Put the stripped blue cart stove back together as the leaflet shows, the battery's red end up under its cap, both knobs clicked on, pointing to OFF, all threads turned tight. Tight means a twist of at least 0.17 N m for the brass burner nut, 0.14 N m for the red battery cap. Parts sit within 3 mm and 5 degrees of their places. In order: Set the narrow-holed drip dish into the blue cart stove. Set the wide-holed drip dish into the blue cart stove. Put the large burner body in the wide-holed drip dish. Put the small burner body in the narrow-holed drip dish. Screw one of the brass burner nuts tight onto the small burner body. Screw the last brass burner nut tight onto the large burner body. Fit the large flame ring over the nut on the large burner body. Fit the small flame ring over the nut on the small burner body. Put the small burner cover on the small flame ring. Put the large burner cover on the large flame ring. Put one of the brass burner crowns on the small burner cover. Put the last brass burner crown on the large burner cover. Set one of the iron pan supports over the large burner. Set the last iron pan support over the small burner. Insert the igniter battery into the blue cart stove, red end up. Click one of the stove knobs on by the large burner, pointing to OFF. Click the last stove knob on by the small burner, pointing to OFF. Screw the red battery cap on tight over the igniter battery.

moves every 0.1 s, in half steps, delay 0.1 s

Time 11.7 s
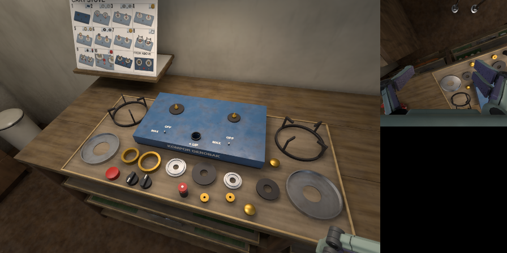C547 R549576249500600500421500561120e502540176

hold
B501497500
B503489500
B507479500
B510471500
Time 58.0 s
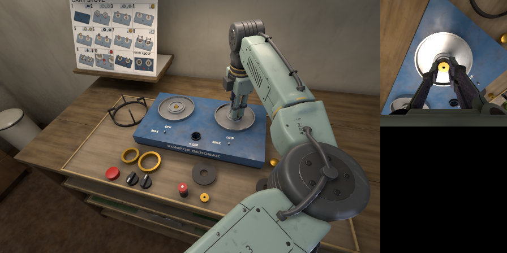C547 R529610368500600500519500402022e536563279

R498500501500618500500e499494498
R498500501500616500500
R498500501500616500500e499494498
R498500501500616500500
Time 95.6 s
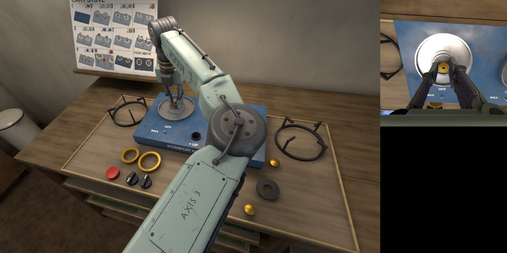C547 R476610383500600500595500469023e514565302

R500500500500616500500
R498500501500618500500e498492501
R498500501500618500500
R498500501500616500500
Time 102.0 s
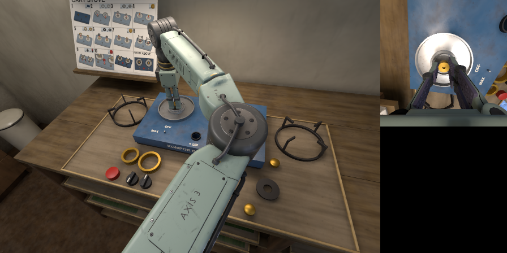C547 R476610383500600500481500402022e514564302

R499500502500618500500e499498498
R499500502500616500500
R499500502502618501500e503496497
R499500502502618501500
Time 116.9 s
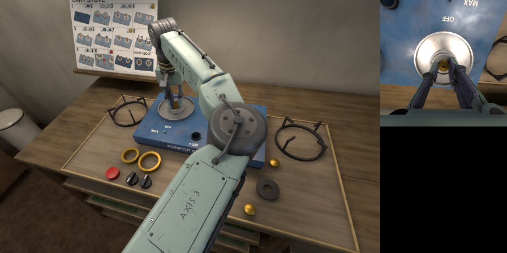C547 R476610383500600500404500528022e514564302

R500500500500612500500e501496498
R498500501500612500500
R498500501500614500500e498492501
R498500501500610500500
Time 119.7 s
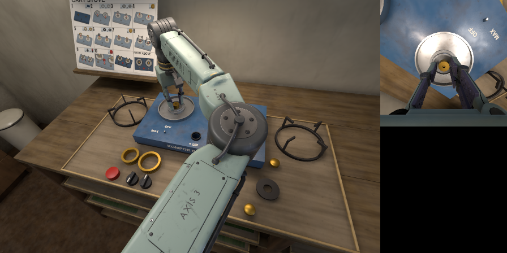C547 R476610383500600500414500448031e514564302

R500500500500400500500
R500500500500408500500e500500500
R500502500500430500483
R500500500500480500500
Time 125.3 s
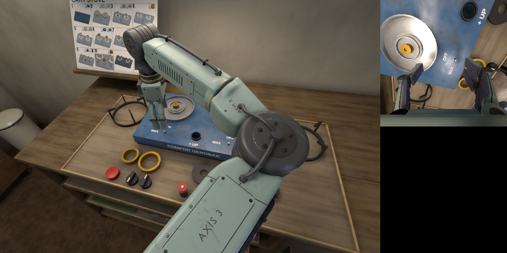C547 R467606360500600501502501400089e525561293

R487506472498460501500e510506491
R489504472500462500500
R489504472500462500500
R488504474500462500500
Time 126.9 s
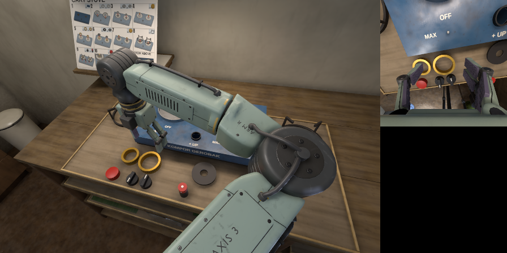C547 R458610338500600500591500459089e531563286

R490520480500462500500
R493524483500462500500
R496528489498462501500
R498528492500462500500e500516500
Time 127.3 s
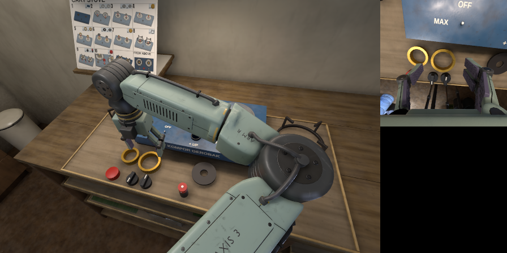C547 R456614333500600501599500486089e532567286

R496528495500462500500e500512500
R498530494500460500500e503514497
R499528496500466500500
R499524498500476500500
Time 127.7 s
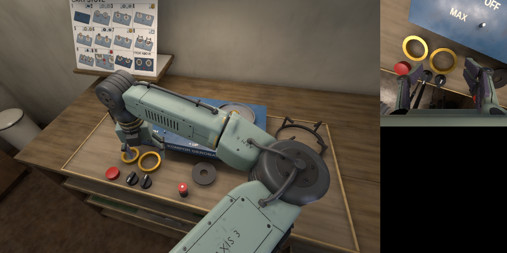C547 R455620332500600500599500514089e532571286

R499514498500488500500
R500506500
hold
hold
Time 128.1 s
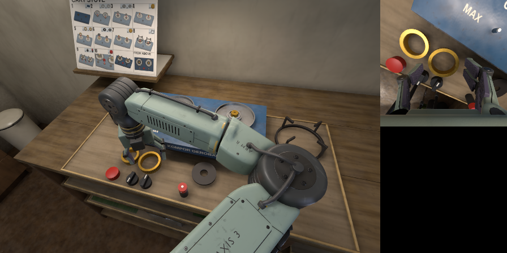C547 R455623332500600500597500525089e532573286

R500512500500500500496
R498524501
R498530499
R500528500
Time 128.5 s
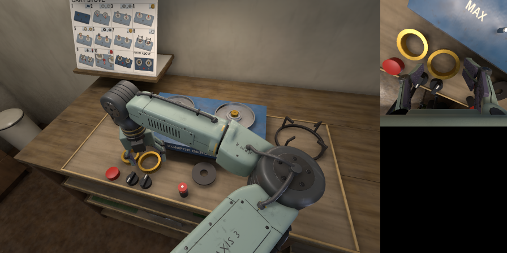C547 R455626332500600500597500525085e532574286

R500518500
hold
hold
R500500500500502500479
hold
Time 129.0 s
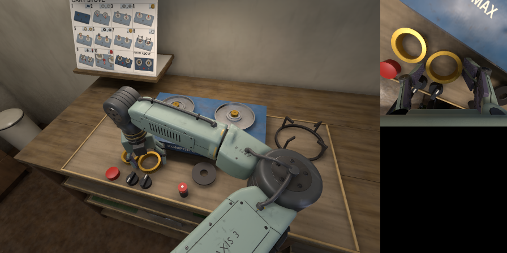C547 R455629332500600500597500525085e532577286

hold
hold
hold
hold
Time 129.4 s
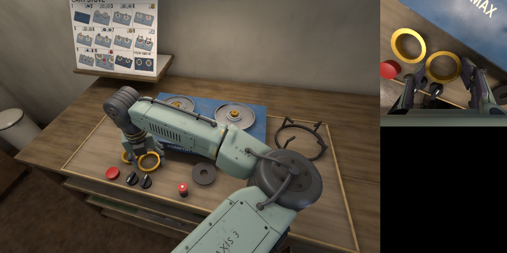C547 R455629332500600500597500524075e532577286

R500498500
R500486500
R500470500
R501442504e499468502
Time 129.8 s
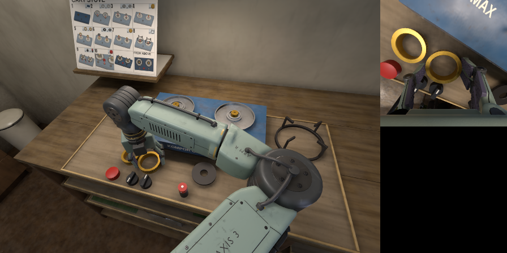C547 R455629332500600500597500524075e532576286

R505420511500502500500e492450507
R514410533499508498500e490444509
R523418556500516500500e485426507
R533438580500524500500e482432510
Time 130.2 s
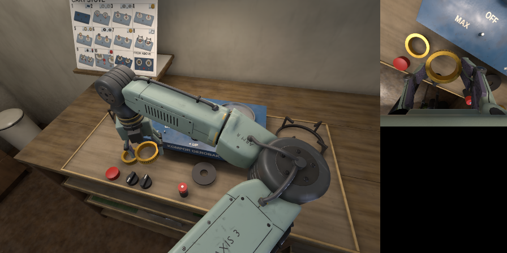C547 R456614335500600500598500522075e531568286

R539462593500530500500e478462517
R544476604500536500500e471480528
R544484604502538499500e468486531
R544486604504536499500e464490534
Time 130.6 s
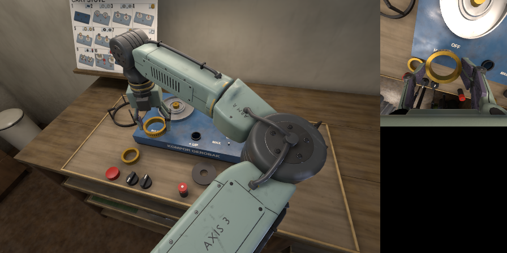C547 R464605353499600499600501502075e527558290

R544488602504532499500e461492535
R543492598502528499500e455496539
R537500587501520498500e453498537
R526508563503512497500
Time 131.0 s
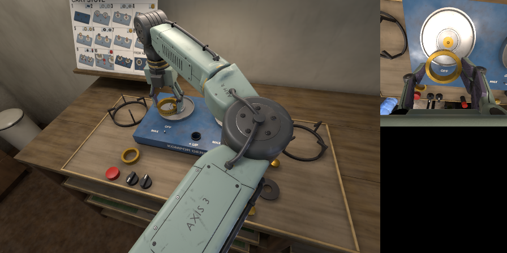C547 R472602374499600499598501479075e518557298

R514514533503506497500
R507512515
hold
hold
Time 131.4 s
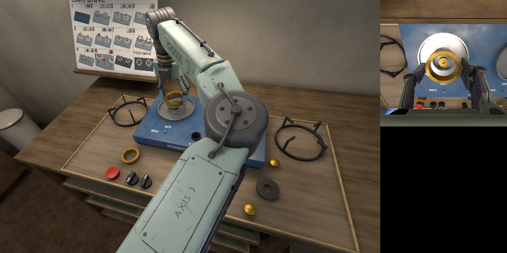C547 R476604383500600500596500473075e513558302

hold
R500506500
R500516500
R500526500
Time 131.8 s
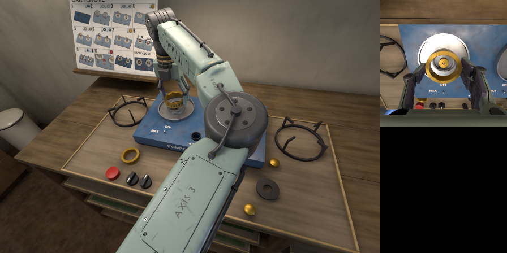C547 R476605383500600500596500473075e513558302

R500526500501500502500
R500522500
R500514500
hold
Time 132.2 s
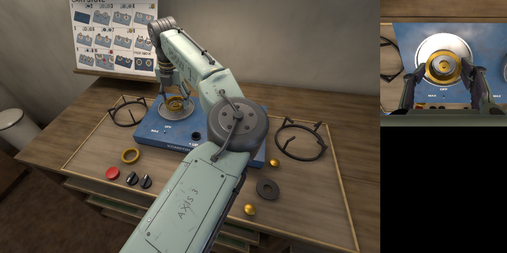C547 R476610383500600500596500473075e514561302

hold
R500502500500500500512
hold
hold
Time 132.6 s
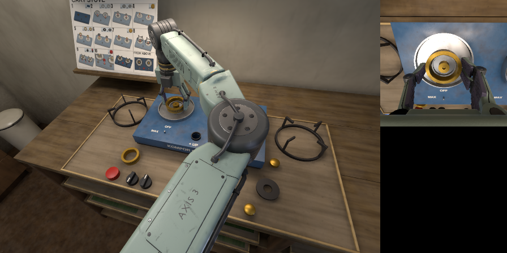C547 R476611383500600500596500473075e514562302

hold
R500498500
R500486500
R497472497500500500488
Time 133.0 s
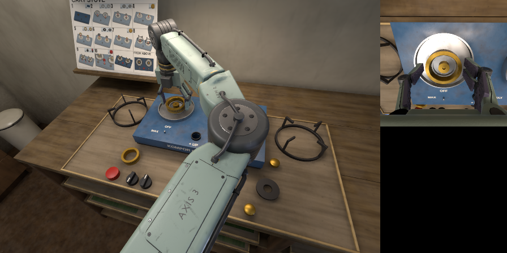C547 R476611383500600500596500473087e514562302

R488460487e499474496
R475458472500504500500e504472493
R455476449499508498500e514480485
R436500428500512500500e525496480
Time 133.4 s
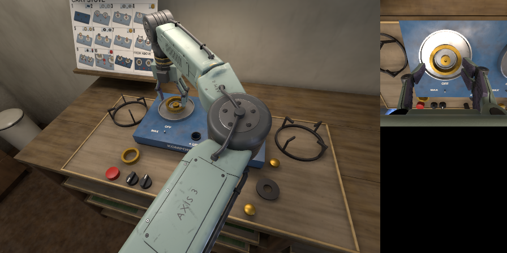C547 R474604380500600500596500472076e514558301

R429518419498516501500e524506482
R426526416498520501500e515506489
R424530415498524501500e510504493
R424530417498526501500e505504496
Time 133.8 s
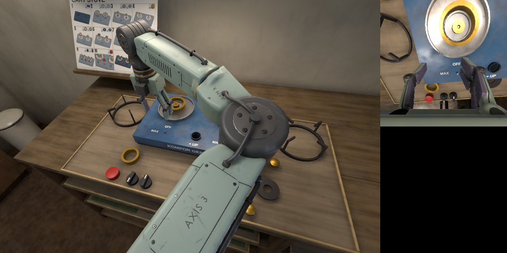C547 R460606365500600501592500461075e519557297

R425530418499524502500e502504499
R427534420499520502500e495508506
R433544426498516501500e494512508
R446552439498512501500
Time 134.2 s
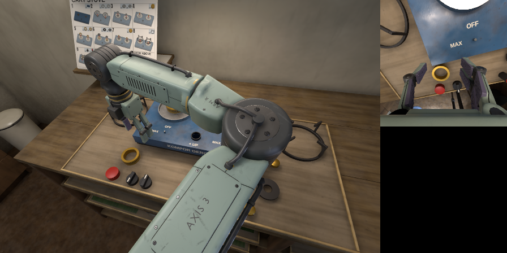C547 R445612348500600501585500447075e519558297

R465548462
R484536482498504501500
R494518495
hold
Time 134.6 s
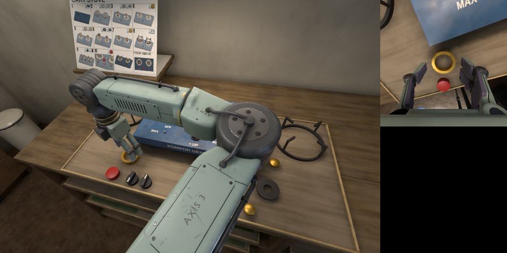C547 R437622339501600500581500442075e518562299

R500502500
hold
hold
hold
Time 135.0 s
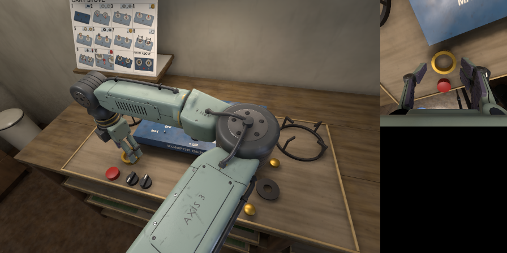C547 R437623338500600500581500441075e518562299

R500512500501500502497
R500524500
R500530500
R500528500e497508503
R500518500
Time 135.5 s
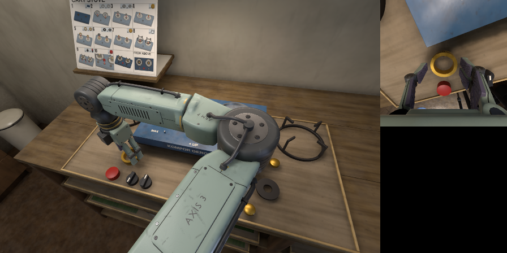C547 R437626339499600500581500441072e518565299

hold
hold
R500500500500500500479
hold
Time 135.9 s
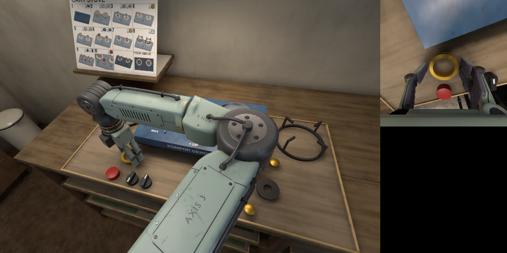C547 R437629339500600500581500441072e518565299

hold
hold
hold
hold
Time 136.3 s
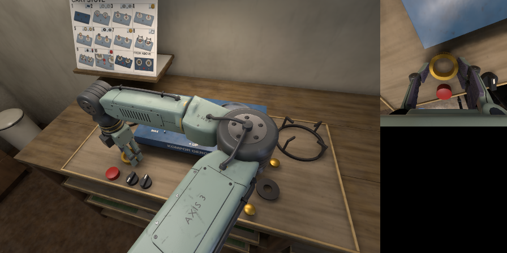C547 R437629339500600500581500441061e518565299

R500498500
R500488500
R502474499
R507448502
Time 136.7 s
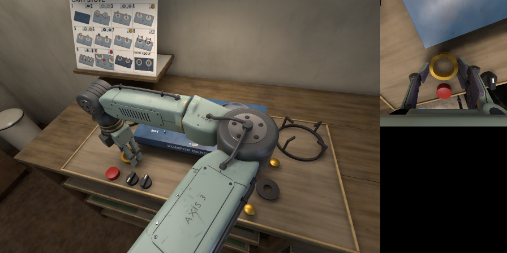C547 R437628338500600500581500441060e518565299

R516426505e507462488
R538420514e516460478
R562428519e526468469
R585448526e540482459
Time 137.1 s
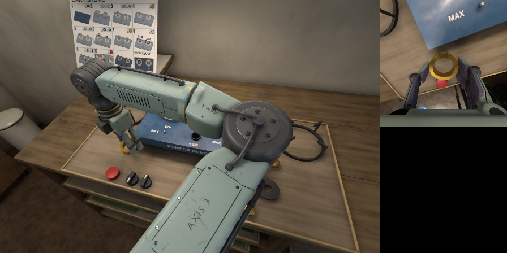C547 R442613340500600500581500441060e520559296

R597468529e538492459
R602480532e538500459
R602484532e533502463
R604484533e531502463
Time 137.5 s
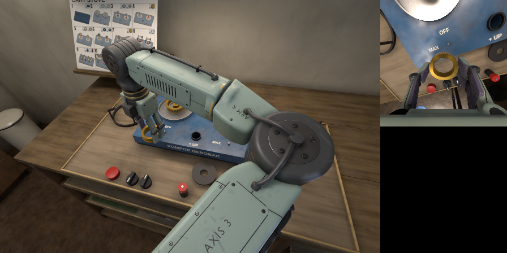C547 R462607346499600500581500441060e528557288

R602486532e525500467
R602486532e522500470
R602486532e518502476
R602486532e514500479
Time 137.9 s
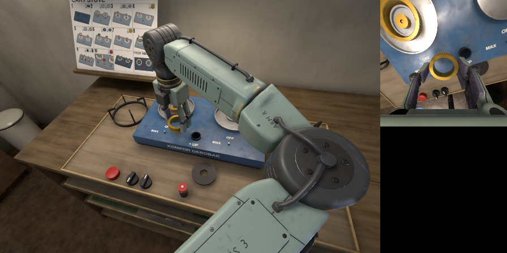C547 R483604353499600500581501441060e534557281

R602486532e510498484
R602486532e507494488
R602486532e503496495
R604488531e500498500
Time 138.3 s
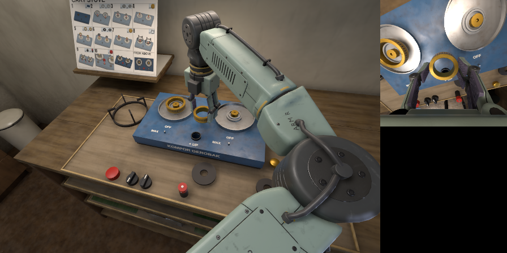C547 R504601360499600500581501441060e536557277

R599490530501500498500e497496503
R590500529e494498508
R579510526e495504510
R551520518
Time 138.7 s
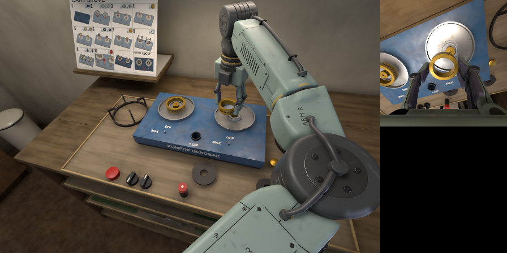C547 R524600366499600500581500441060e536557278

R524524509
R503516503
hold
hold
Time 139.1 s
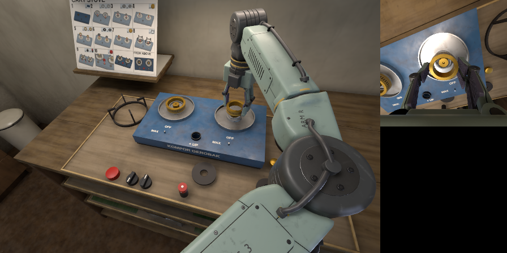C547 R529604368500600500581500441060e536559279

hold
hold
hold
R498498501
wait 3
R500508500
R498518501
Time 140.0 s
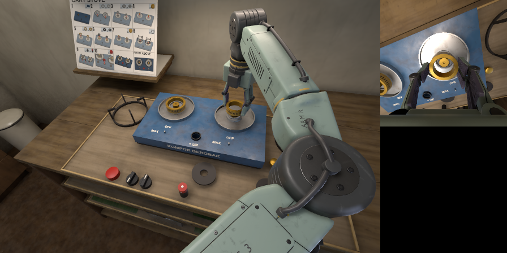C547 R529604368500600500581500441060e536559279

R498526501
R500526500
R502522499
R502514499
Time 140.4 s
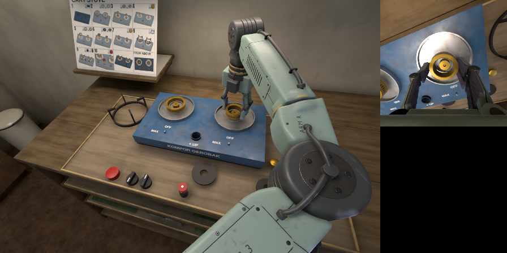C547 R529609368500600500581500441060e536562279

R500506500
hold
hold
R500502500500500500512
hold
